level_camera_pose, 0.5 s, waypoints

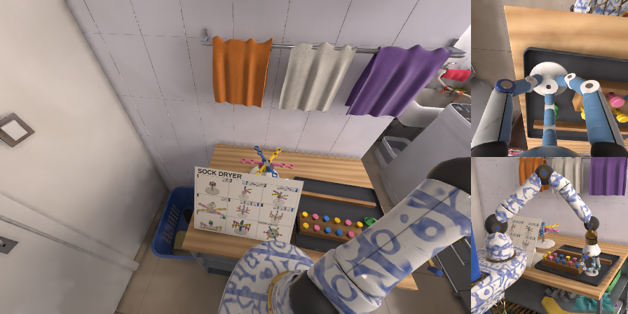R 608 727 180, 1 100 1, -82 0 57, 24, tips 0 -21 146, 16 10 146, -17 10 145. Base. Camera 797, 0 74 67, 100 0 0
R652682295501600501418500557024t500500500i500500500m500500500 B500500500

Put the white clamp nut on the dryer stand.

R617667324500600502400499507010t500516493i483487489m518489489
